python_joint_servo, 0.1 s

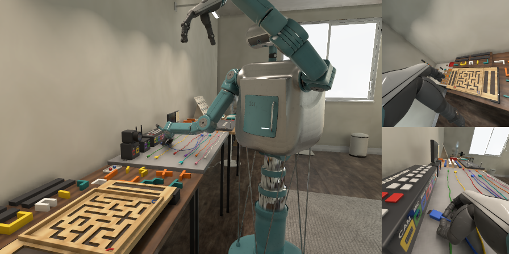R joints 31 12 72 66 -66 -58 116, 248 -737 -2, 22 -54 -81, -93 -38 0, 0, tips 18 34 107, 19 53 108, 6 43 74. L joints 116 11 -55 62 60 -109 42, 559 99 574, 0 0 -100, -100 0 0, 96, tips 15 12 123, 21 -106 124, 4 -106 125. Torso joints 354. Base. Camera 1066 794 436, -55 -81 -18, -83 56 0
right.servo_j([0.549, 0.202, 1.257, 1.146, -1.143, -1.008, 2.023])
right.gripper.move(0.000)
right.move_thumb(0.018, 0.034, 0.107)
right.move_index(0.019, 0.053, 0.108)
right.move_middle(0.006, 0.043, 0.074)
left.servo_j([2.031, 0.188, -0.964, 1.088, 1.049, -1.901, 0.727])
left.gripper.move(0.096)
left.move_thumb(0.015, 0.012, 0.123)
left.move_index(0.021, -0.106, 0.124)
left.move_middle(0.004, -0.106, 0.125)
torso.move(0.354)
base.move(0.000, 0.000, 0.000)

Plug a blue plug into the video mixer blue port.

right.servo_j([0.523, 0.169, 1.268, 1.255, -1.061, -0.983, 1.894])
right.move_thumb(0.018, 0.038, 0.105)
right.move_index(0.020, 0.049, 0.106)
left.servo_j([2.031, 0.189, -0.964, 1.090, 1.049, -1.902, 0.728])
